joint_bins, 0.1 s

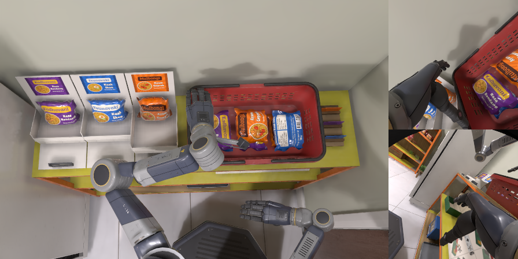R joints 71 -14 -50 100 54 -114 -100, 288 -49 727, -3 50 -87, -6 87 50, 96, tips 15 -12 123, 21 106 124, 4 106 125, -13 107 122, -28 104 102. L joints 41 82 -62 109 42 -106 55, 523 208 1021, 13 15 -98, -97 -19 -16, 96, tips 15 30 112, 21 -124 112, 4 -124 113, -12 -125 110, -29 -120 89. Torso joints 494. Base. Camera 207 163 2061, 26 5 -96, 21 -98 0

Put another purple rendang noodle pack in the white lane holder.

128 128 128 127 127 128 127 255 128 128 128 128 128 128 128 128 128 128 128 128 128 128 128 124 131 124 125 132 128 139 255 128 128 128 128 128 128 128 128 128 128 128 128 128 128 128 129 128 128 128
